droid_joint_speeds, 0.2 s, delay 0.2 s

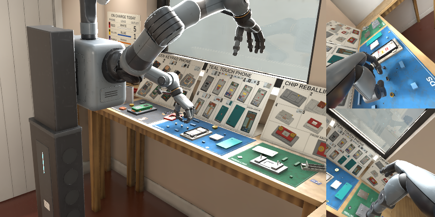R joints 51 132 -31 117 121 -62 18, 466 -421 438, 1 0 -100, 100 0 1, 96, tips 17 -13 122, 29 106 123, 6 107 125, -18 107 121. L joints 72 40 -86 97 87 -35 -16, 536 -57 26, 1 0 -100, -14 99 0, 6, tips 17 -31 108, 25 -62 109, 6 -44 75, -13 -40 67. Torso joints 642. Base. Camera -716 -1230 667, 65 69 -32, 73 -68 3

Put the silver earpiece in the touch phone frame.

[-0.01, -0.01, 0.00, -0.01, -0.01, 0.00, 0.00, 0.00, 0.000, 0.000, 0.000, 0.000, 0.000, 0.000, 0.000, 0.000, 0.000, 0.000, 0.000, 0.000, -0.02, -0.04, -0.01, -0.04, -0.02, 0.02, 0.00, 0.94, 0.000, 0.000, 0.000, 0.000, 0.000, 0.000, 0.000, 0.000, 0.000, 0.000, 0.000, 0.000, 0.000, 0.000, 0.000, 0.00]
